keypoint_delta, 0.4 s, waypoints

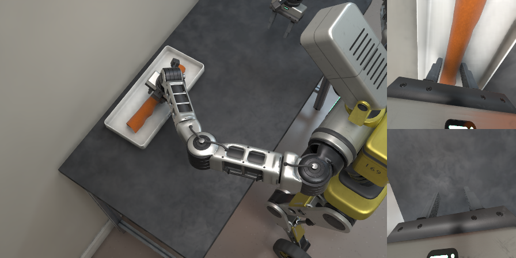R 213 1385 1047, -27 94 -23, -81 -9 58, 56. L -218 1449 833, -34 91 23, 76 41 -51, 42. Base. Camera 1481, -6 90 43, 100 6 0

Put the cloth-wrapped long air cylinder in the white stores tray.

R500500500 L502494498507504497495498504
